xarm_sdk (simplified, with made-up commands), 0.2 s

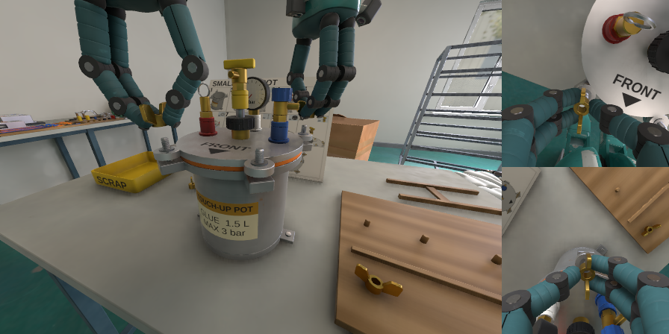R 473 -3 204, 0 -1 -100, -83 -55 1, 5, tips 0 -13 145, 12 11 146, -12 9 147. L 355 155 204, 0 0 -100, 21 -98 0, 5, tips 0 11 145, 12 -11 146, -12 -12 146. Base. Head 13 24. Camera 198 21 222, 89 21 -41, 23 -97 0
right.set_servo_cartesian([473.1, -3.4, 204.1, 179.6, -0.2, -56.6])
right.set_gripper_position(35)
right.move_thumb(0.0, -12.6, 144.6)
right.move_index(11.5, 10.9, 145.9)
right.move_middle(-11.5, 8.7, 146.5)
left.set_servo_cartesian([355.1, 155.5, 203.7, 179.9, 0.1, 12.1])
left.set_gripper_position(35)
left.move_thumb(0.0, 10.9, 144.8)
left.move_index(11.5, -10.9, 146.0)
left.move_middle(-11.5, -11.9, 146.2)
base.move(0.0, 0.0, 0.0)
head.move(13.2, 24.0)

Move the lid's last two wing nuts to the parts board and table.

right.set_servo_cartesian([477.7, -18.9, 205.9, 179.6, -0.2, -62.5])
right.set_gripper_position(0)
right.move_thumb(0.0, -5.6, 141.6)
right.move_index(11.5, 5.4, 143.4)
right.move_middle(-11.5, 1.7, 143.5)
left.set_servo_cartesian([369.3, 174.9, 215.2, 179.9, 0.1, 14.8])
left.set_gripper_position(0)
left.move_thumb(0.0, -1.0, 139.4)
left.move_index(11.5, -2.9, 142.8)
left.move_middle(-11.5, -2.6, 142.4)
base.move(0.1, -0.1, 0.0)
